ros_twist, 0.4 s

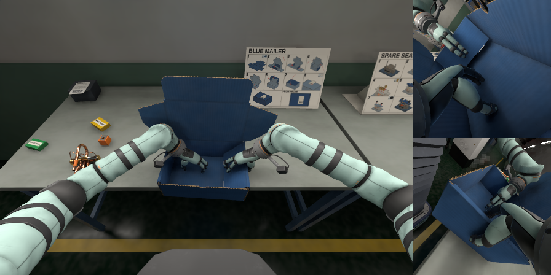R 418 -121 907, 1 1 -100, 8 100 1, 54, tips 13 17 104, 18 83 106, 3 85 106. L 447 50 865, 1 -1 -100, 9 100 -1, 57, tips 13 -4 104, 18 -74 105, 3 -74 105. Base. Head 0 45. Camera 99 0 1443, 67 0 -75, 0 -100 0

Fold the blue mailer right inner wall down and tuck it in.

right_twist: {linear: {x: -0.001, y: -0.002, z: -0.013}, angular: {x: -0.08, y: 0.00, z: 0.00}}
right_gripper: {position: 0.034}
right_thumb: {thumb_x: -0.001, thumb_y: 0.013, thumb_z: -0.003}
right_index: {index_x: 0.001, index_y: -0.010, index_z: 0.001}
right_middle: {middle_x: 0.000, middle_y: -0.006, middle_z: 0.000}
left_twist: {linear: {x: 0.000, y: 0.000, z: 0.000}, angular: {x: 0.00, y: 0.00, z: 0.00}}
left_gripper: {position: 0.058}
left_thumb: {thumb_x: 0.000, thumb_y: 0.000, thumb_z: 0.000}
left_index: {index_x: 0.000, index_y: 0.000, index_z: 0.000}
left_middle: {middle_x: 0.000, middle_y: 0.000, middle_z: 0.000}
cmd_vel: {linear: {x: 0.000, y: 0.000}, angular: {z: 0.000}}
head: {pan: 0.00, tilt: 0.00}
